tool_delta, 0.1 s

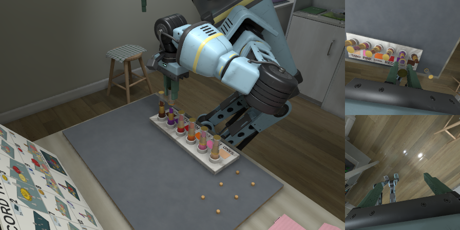R -145 369 1461, 0 100 0, -6 0 100, 110. L -2 453 738, 0 100 0, -62 0 78, 23. Base. Camera 614, 0 59 81, 100 0 0

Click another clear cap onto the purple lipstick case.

R500500500 L501500504500500500477 B500500500
